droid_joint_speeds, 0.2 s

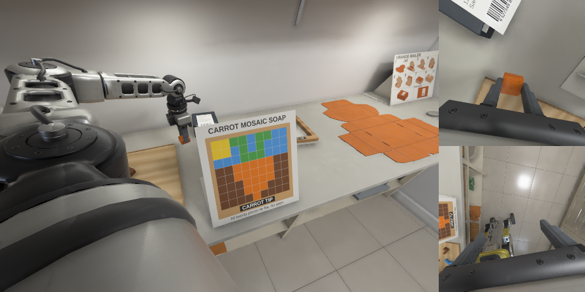R joints -17 135 40 104 -45 92 -142, 365 -255 393, 0 0 -100, 0 -100 0, 110. L joints 76 95 -91 94 -89 74 -11, 323 544 89, 1 -1 -100, -18 -98 1, 38. Torso joints 477. Base. Head 49 42. Camera 95 63 497, 49 56 -67, 75 -66 0

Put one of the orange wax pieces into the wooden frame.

[0.01, -0.01, 0.00, 0.01, 0.00, 0.00, 0.00, 0.00, 0.00, 0.00, 0.00, 0.00, 0.00, 0.00, 0.00, 0.75, 0.000, 0.224, -0.015, -0.59, 0.00, 0.00]
